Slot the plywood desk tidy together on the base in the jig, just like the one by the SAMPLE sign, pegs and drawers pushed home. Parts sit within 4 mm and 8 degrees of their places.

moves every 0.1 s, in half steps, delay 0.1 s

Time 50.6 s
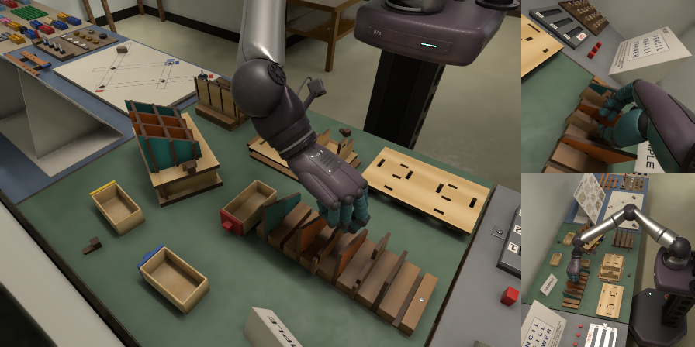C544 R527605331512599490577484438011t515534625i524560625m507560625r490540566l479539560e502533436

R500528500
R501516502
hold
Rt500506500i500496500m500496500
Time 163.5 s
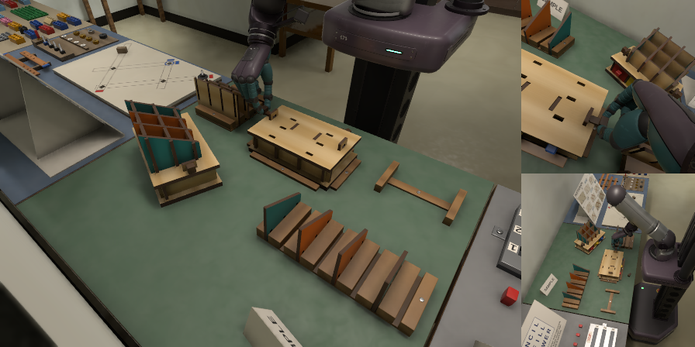C544 R498606416520596481437498422004t515533624i516558626m507545563r490542556l478542551e515485402

R503498501
R503496501
R503498501499500498500
hold
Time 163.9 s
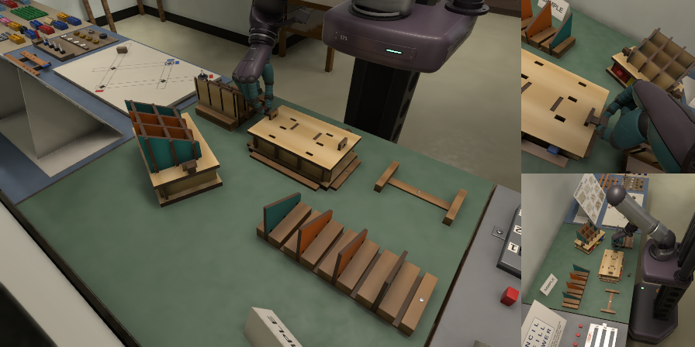C544 R498606416520596481437498422004t515533624i516558626m507545563r490542556l478542551e515485402

hold
hold
R504500498495500496500
R507502496494500494500
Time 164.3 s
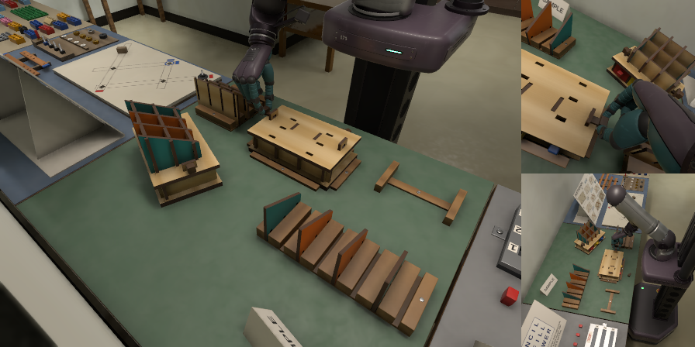C544 R498606415521596481437498422004t515533624i516558626m507545563r490542556l478542551e515485402

R509502495494500492500
R511502494494500494500
R511502494
R511500494
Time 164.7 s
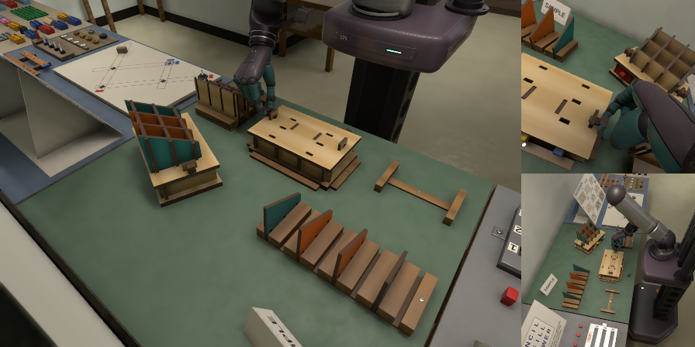C544 R500606414525594478437498422004t515533624i516558626m507545563r490542556l478542551e514486403

R509500495
R509500495t501510497i502490497r500501500
R505500497t500504499i500497499r500501500
Rt500499500i500501500r500499500
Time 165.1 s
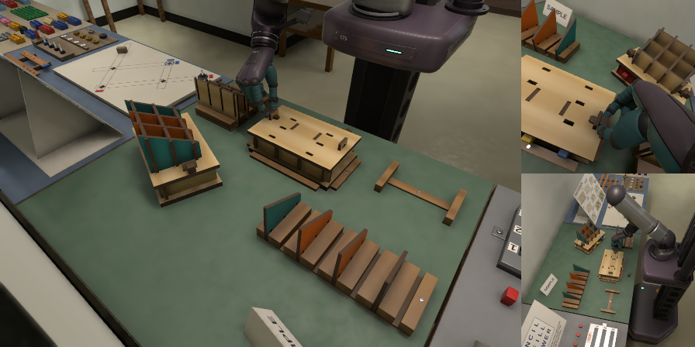C544 R501606413525594477437498422004t515533624i516559626m507545563r490543556l478542551e514486403

Rt500497500i499503500r500499500
Rt500495500i499505500
Rt500493500i499509500m500499505r500499504l500499504
Rt500493500i500506500m500499504l500499503
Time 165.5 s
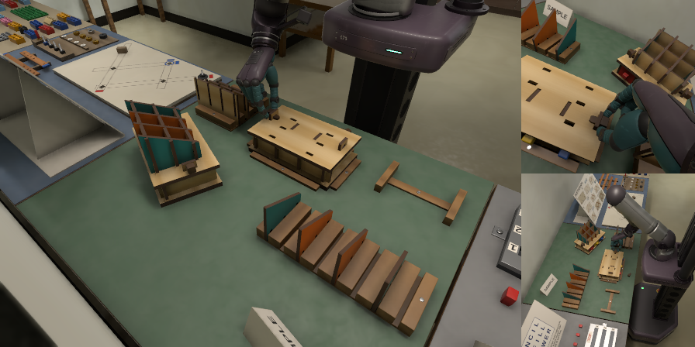C544 R501606413525594477437498422008t515530624i515562626m507545563r490542556l478542551e514486403

Rt500494500m499499507r500499507l501498506
Rt500496500l500499503
Rt500497500m500501504r500500504l500500503
Rm500500502l500500502
